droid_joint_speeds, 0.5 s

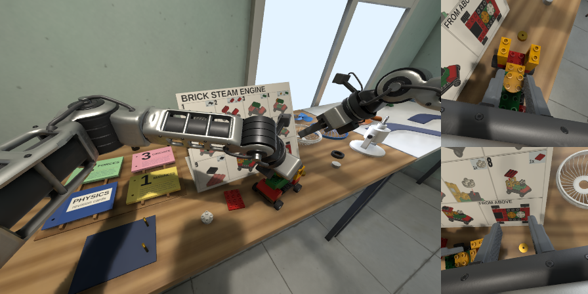R joints 115 55 -111 94 -73 49 -5, 568 -214 907, 49 41 -77, 64 -77 0, 41. L joints 93 11 -93 102 -120 60 55, 454 -128 840, 46 -48 -75, -72 -69 0, 31. Torso joints 241. Base. Camera 127 10 1132, 82 9 -57, 11 -99 0

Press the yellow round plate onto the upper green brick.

[0.00, 0.00, 0.00, -0.01, 0.01, 0.00, 0.00, 0.63, 0.02, -0.01, -0.05, -0.02, 0.02, -0.03, 0.00, 0.82, -0.002, 0.000, 0.000, 0.000]
